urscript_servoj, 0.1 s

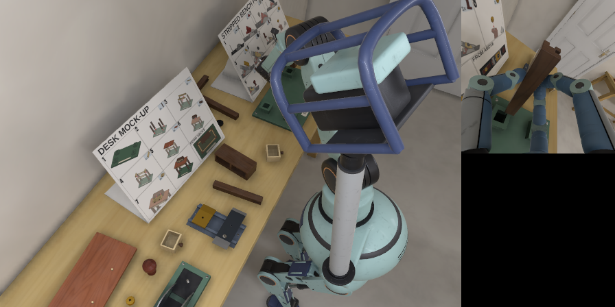R joints 36 27 114 -113 55 -123, 339 -511 164, 1 -97 -25, -99 -4 12, 14, tips 0 -27 147, 9 6 143, -5 6 146. Torso joints 226. Base. Camera -40 721 1167, 28 -52 -80, -88 -48 1
servoj([0.6320, 0.4770, 1.9845, -1.9797, 0.9607, -2.1508])
rq_move(230)
set_thumb([0.000, -0.027, 0.147])
set_index([0.009, 0.006, 0.143])
set_middle([-0.005, 0.006, 0.146])
set_torso([0.226])
set_base([0.000, 0.000, 0.0000])

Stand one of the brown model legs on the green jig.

servoj([0.6412, 0.4570, 1.9738, -1.9411, 0.8923, -2.2051])
rq_move(255)
set_thumb([0.000, -0.016, 0.143])
set_index([0.007, 0.001, 0.141])
set_middle([-0.001, -0.005, 0.142])
